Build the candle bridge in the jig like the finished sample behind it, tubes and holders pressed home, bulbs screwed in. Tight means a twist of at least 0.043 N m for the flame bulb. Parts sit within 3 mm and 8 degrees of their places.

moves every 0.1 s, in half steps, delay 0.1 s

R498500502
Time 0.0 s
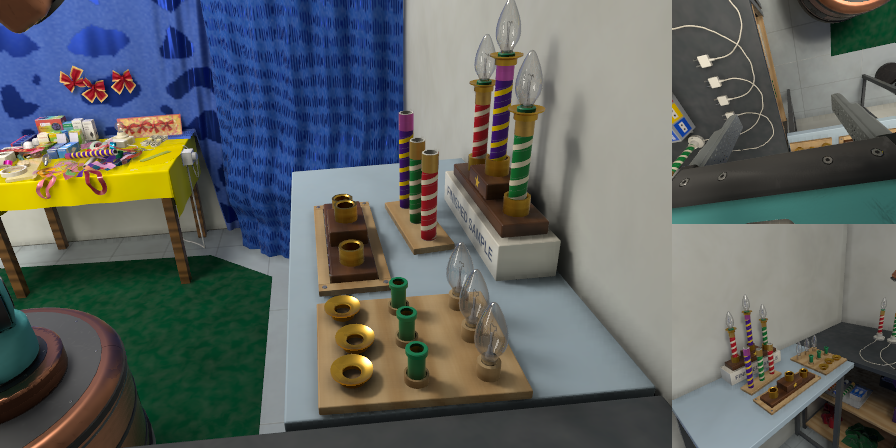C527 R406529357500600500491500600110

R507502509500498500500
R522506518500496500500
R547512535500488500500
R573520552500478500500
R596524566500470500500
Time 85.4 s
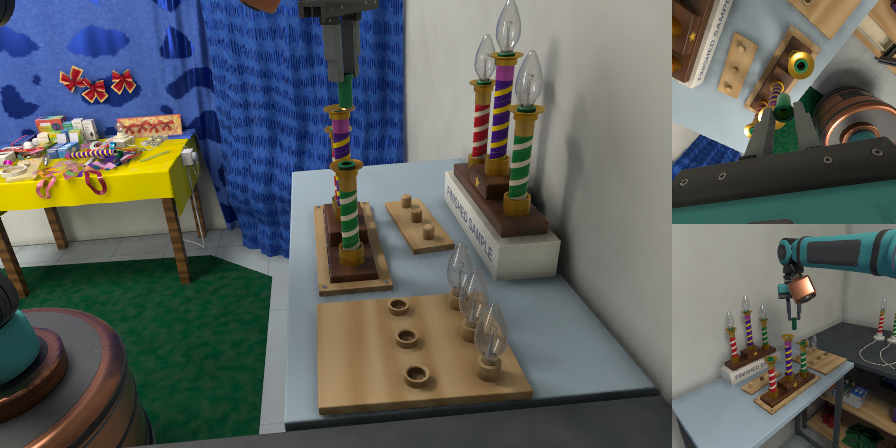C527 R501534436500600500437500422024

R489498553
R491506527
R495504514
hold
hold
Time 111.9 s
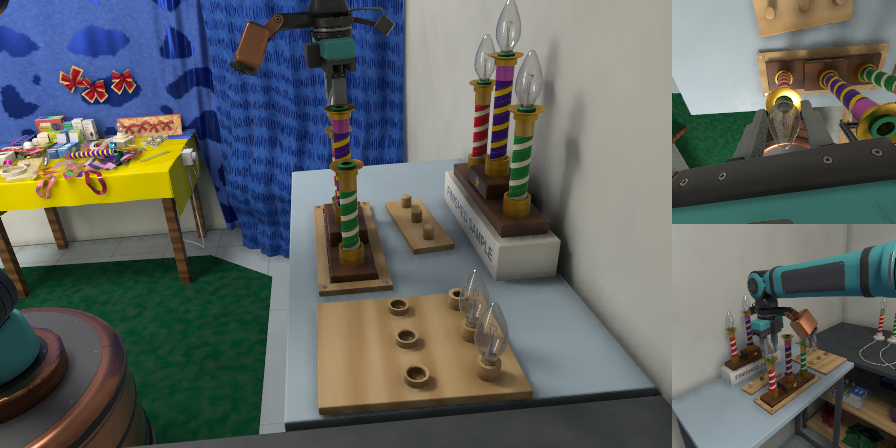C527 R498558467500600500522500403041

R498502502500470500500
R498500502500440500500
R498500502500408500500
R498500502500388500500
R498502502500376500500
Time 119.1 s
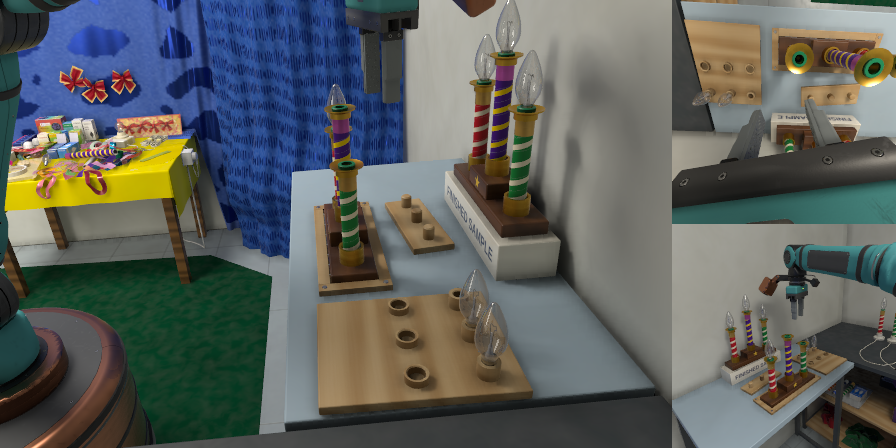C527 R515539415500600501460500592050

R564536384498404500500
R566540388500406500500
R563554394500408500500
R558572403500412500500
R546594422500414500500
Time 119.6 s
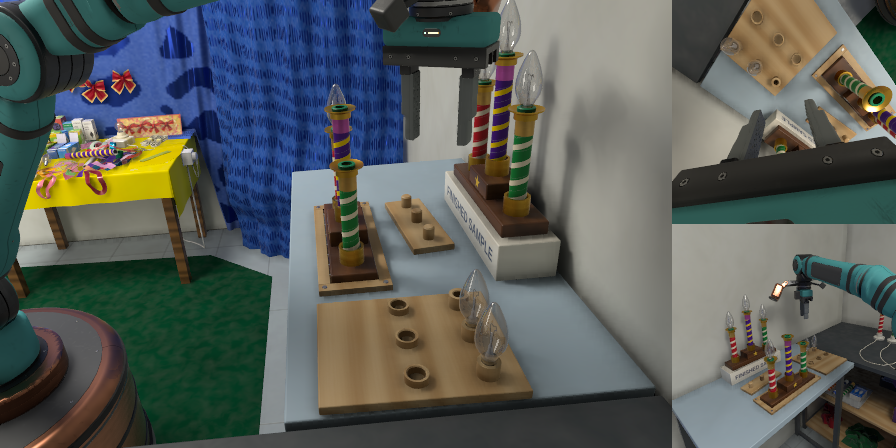C527 R529547390500600500411500545050

R534610439498418500500
R522620462498424500500
R512622481498432500500
R503604492500448500500
R498578498500466500500
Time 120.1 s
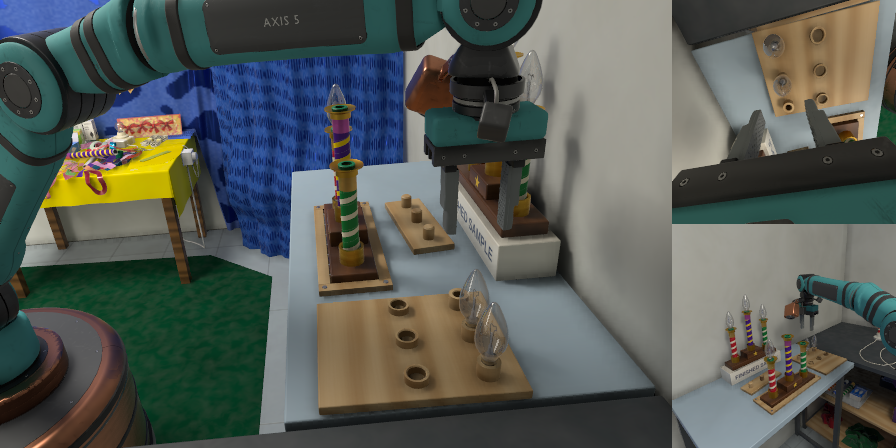C527 R536569378500600500401500489050

R498544500
R498520502500494500500
hold
hold
hold
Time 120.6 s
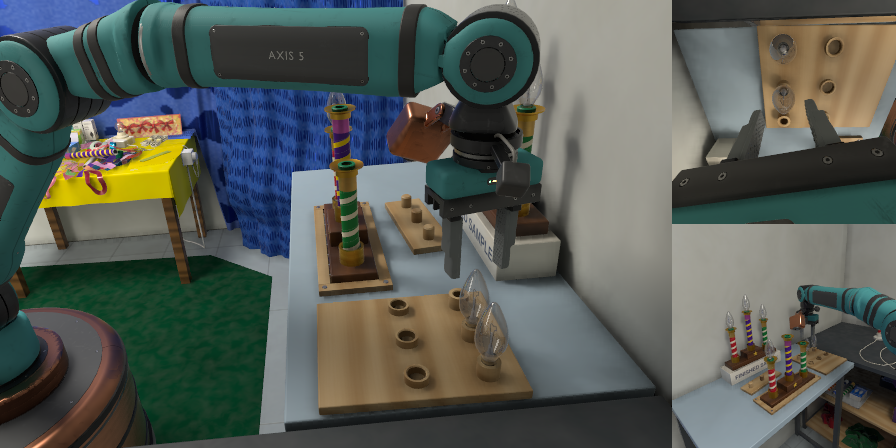C527 R537580377500600500404500474050

R498514504
R498530504
R498552504
R500564502500500500497
R498564502
R498554502
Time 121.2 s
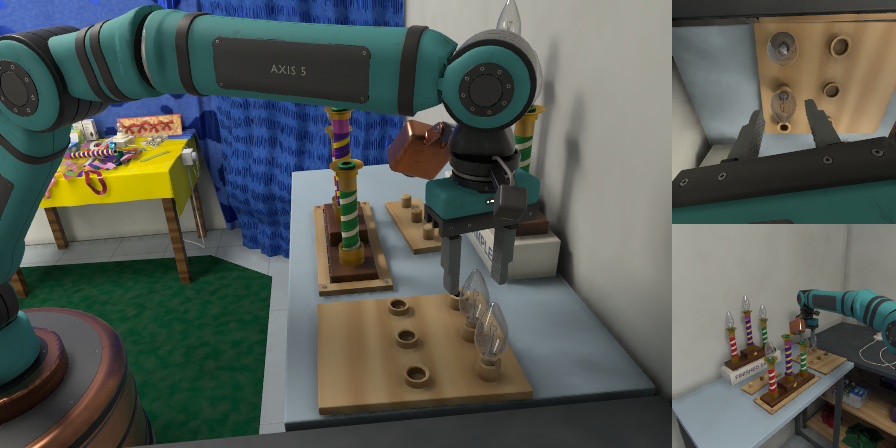C527 R537587378500600500404500474049

R498536502500500500497
R498522502
hold
hold
hold
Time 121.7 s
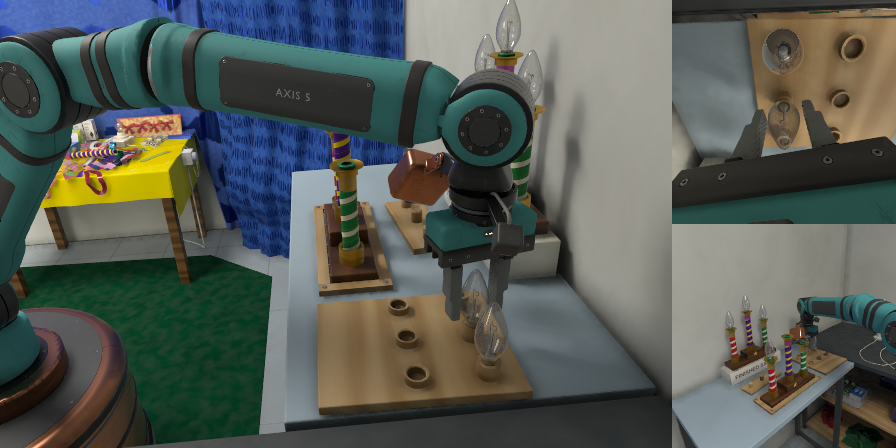C527 R537595378499600500404500474044

R498498502500500498497
hold
R498500502500500500497
hold
R500500502498500500497
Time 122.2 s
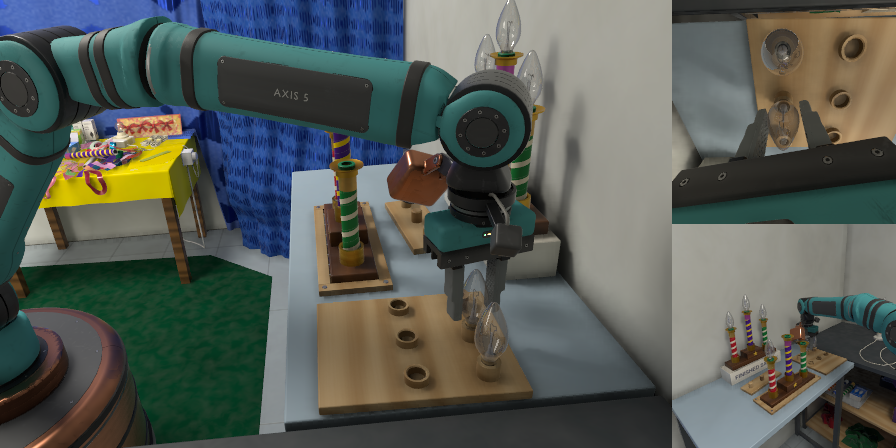C527 R537595378500600501404500474038

hold
R498498502500500500497
R498500502500500500500
hold
R498500502
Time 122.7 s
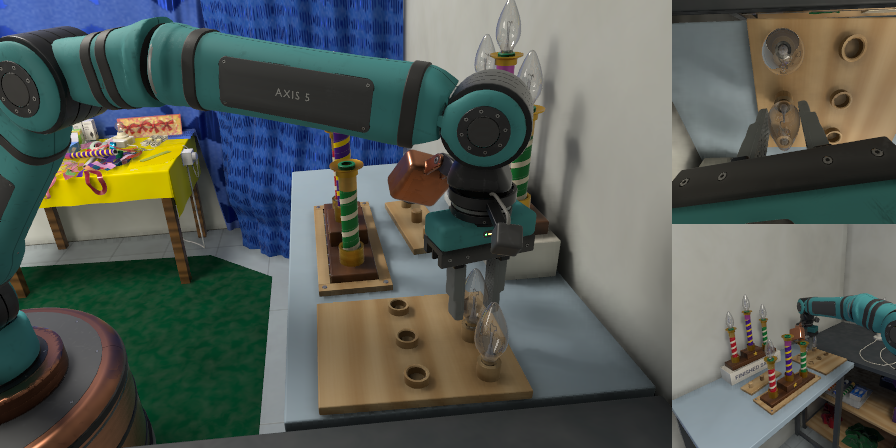C527 R537595378500600500404500474035

hold
hold
R498482502
R498462502
R496430504500494500500
R493408507500488500500
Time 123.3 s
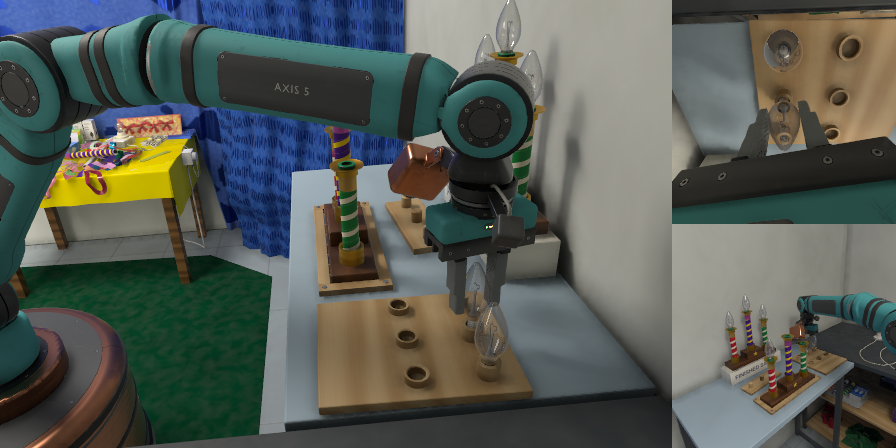C527 R537591378500600500404500474035

R486394517500478500500
R477394530500470500500
R463404546500462500500
R452414559500458500500
R442426570500456500500
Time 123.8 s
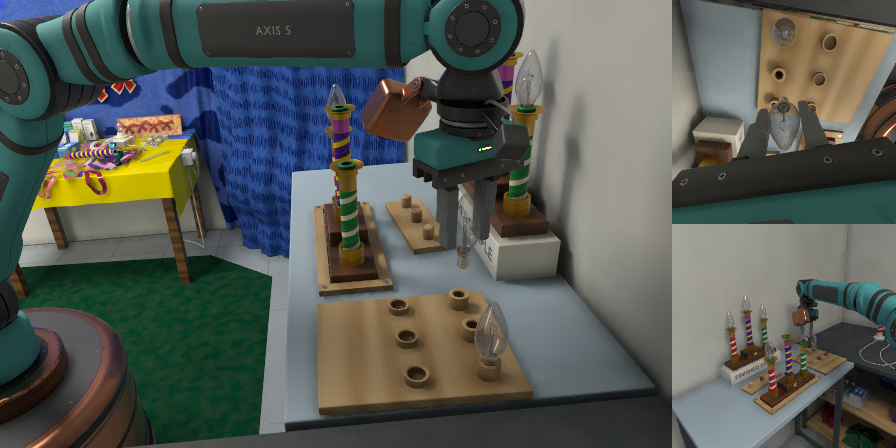C527 R533571383500600500410500456035

R440438576500454500500
R438448578500454500500
R435454580500454500500
R433456582500454500500
R433458586500454500500
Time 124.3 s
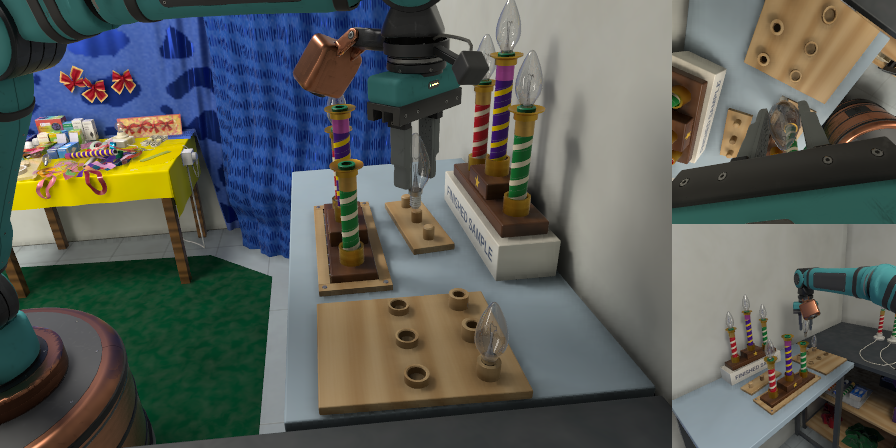C527 R520558398500600500430500429035

R431458587500456500500
R429458589500456500500
R431460585500460500500
R436466578500466500500
R452482559500476500500
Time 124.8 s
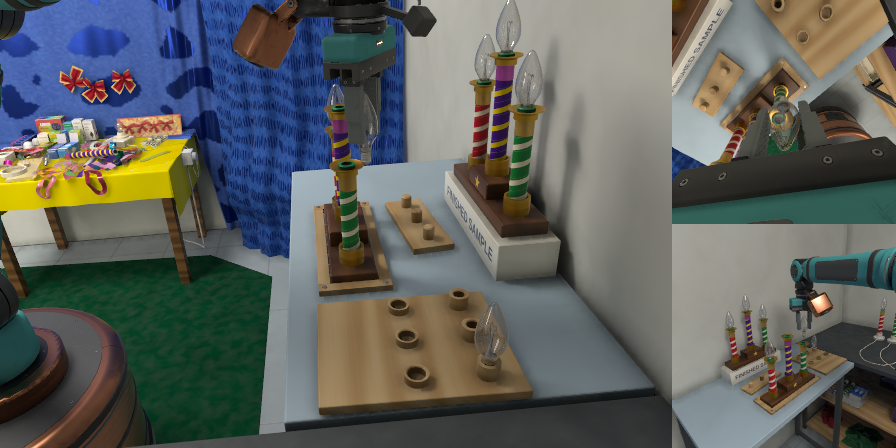C527 R506550416500600500456500410035

R468498541500486500500
R484506522
hold
hold
hold
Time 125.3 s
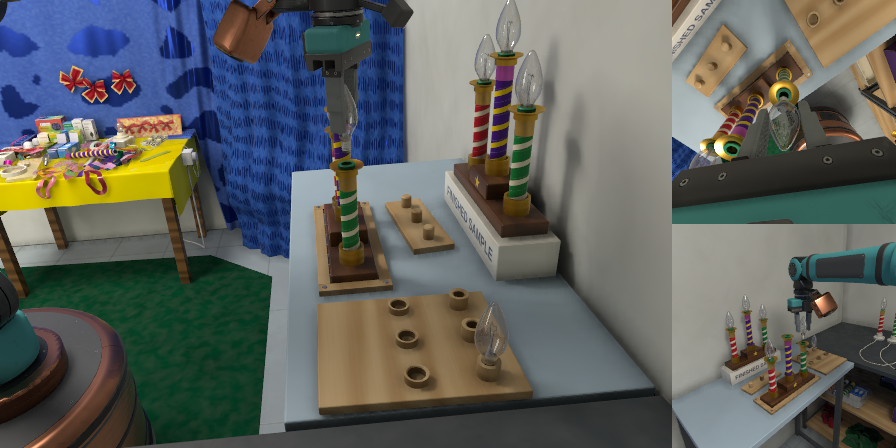C527 R501549422500600500464500407035

R496508502
R496518504
R496524504
R496526504
R496526502
R498528502
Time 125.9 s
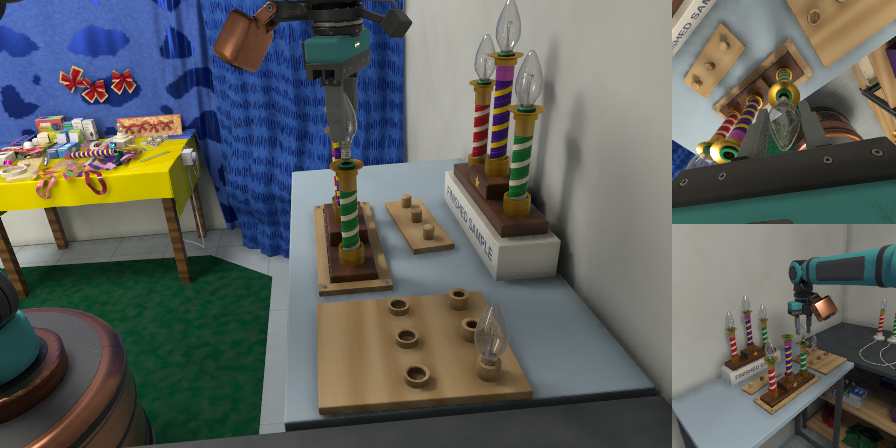C527 R501552423500600500463500407035

R498526502
R498524502
hold
hold
hold
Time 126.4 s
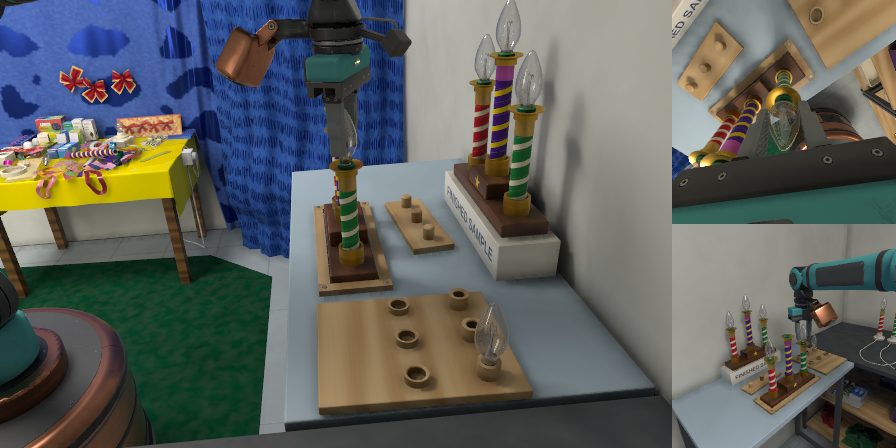C527 R501557423500600500463500407035

R498504502500528502500
R498504502500560502500
R498504502500594500500
R498504502500616500500
R498504502500628500500
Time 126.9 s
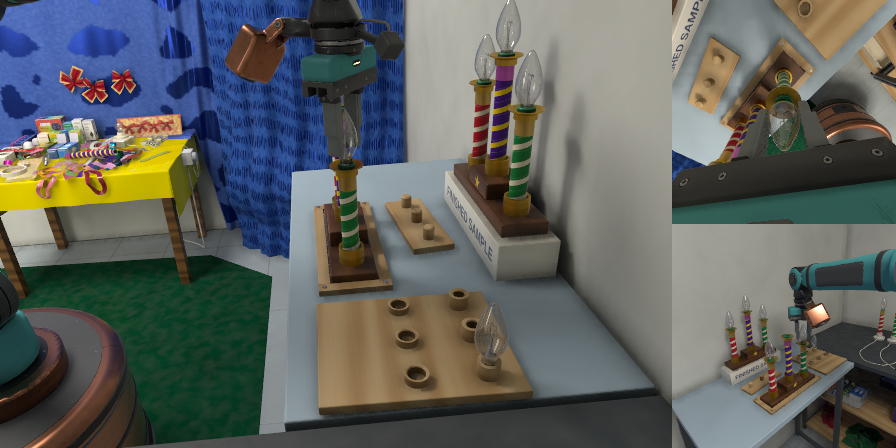C527 R501557423500600500440500420035

R498504502500634500500
R498504502500636500500
R496504502500636500500
R496504502500636500500
R496504502500634500500
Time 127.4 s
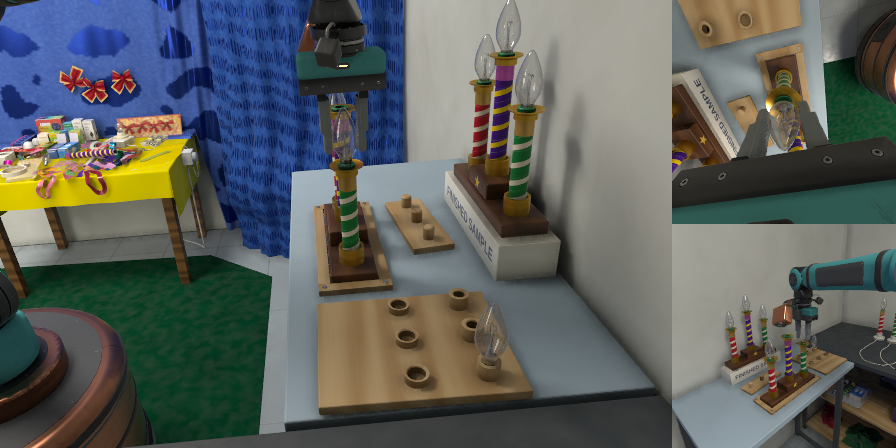C527 R501557423500600500400500502035

R498504502500634500500
R498504502500634500500
R498502502500636502500
R496502502500636500500
R496502502500636500500
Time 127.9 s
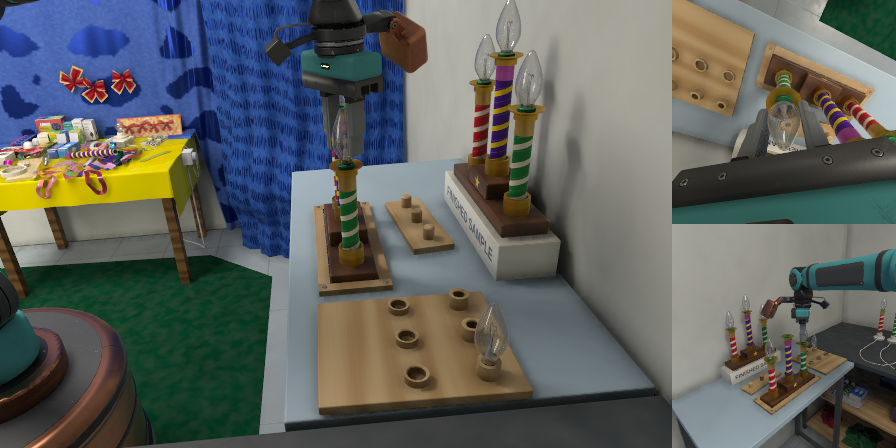C527 R501557423500600500445500584035

R496502502500636500500
R498502502500636500500
R498502502498634500500
R498502502498634502500
R498502502498634502500
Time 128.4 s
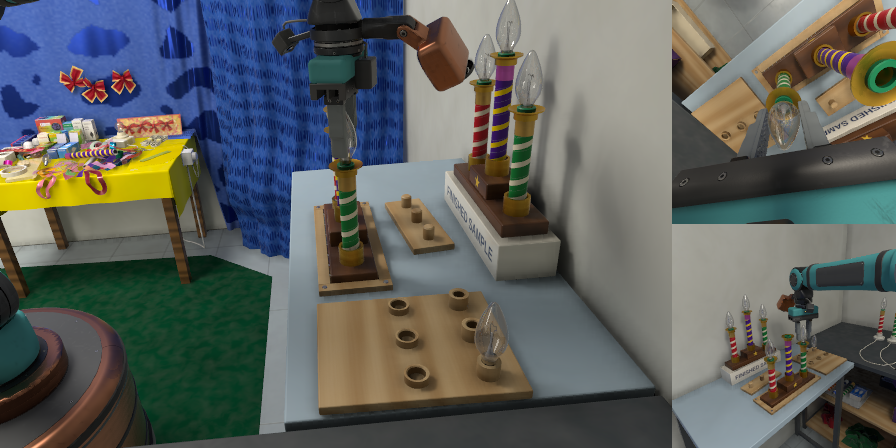C527 R501558423500600501539499592035

R498502502498634502500
R498502502498634500500
R498502502498634500500
R498500502498634502500
R498500502500634502500
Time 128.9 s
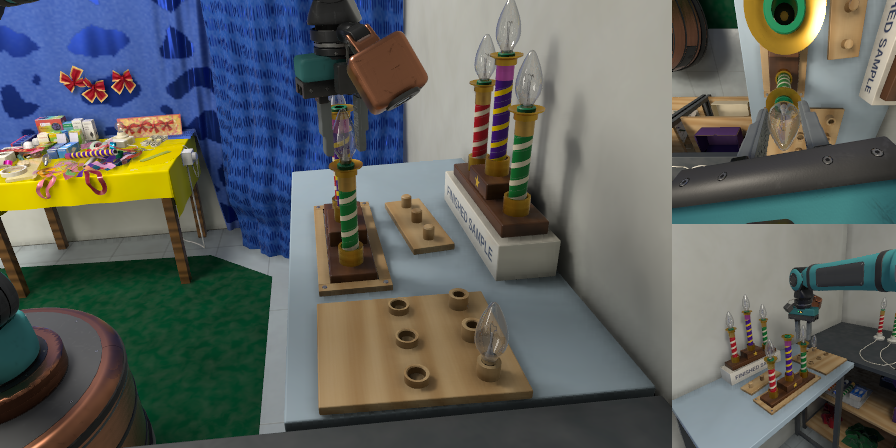C527 R501558423501600500598499519035

R498500502500634502500
R496500502500634502500
R498500502500632502500
R498500502500632502500
R498500504500628502500
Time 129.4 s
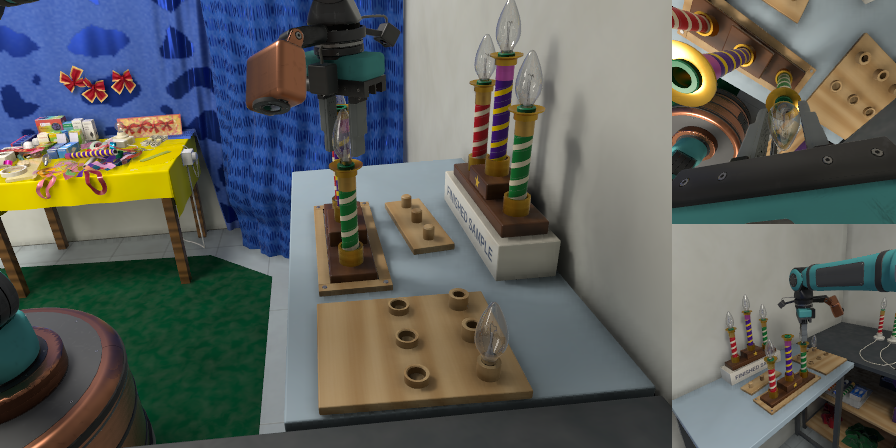C527 R501558422500600500571500430035

R498500504500612502500
R498500502500588502500
R498500502502556502500
hold
hold
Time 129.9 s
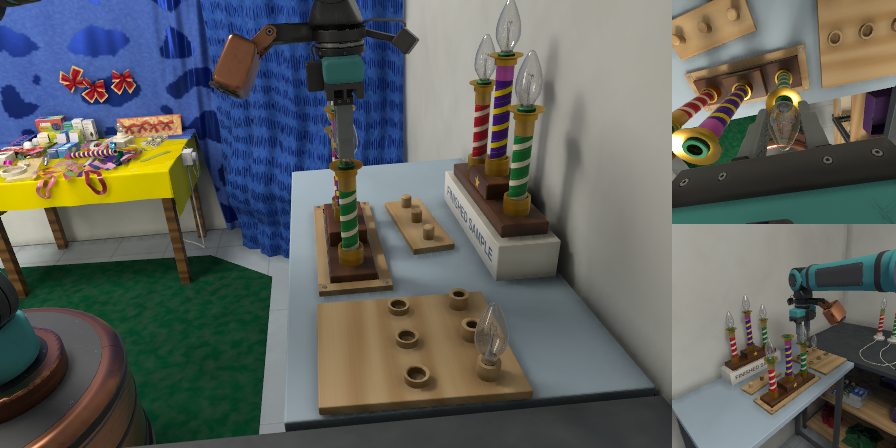C527 R501558423500600500504500400035

hold
hold
R498500504500500498506
hold
R498500502500496498500
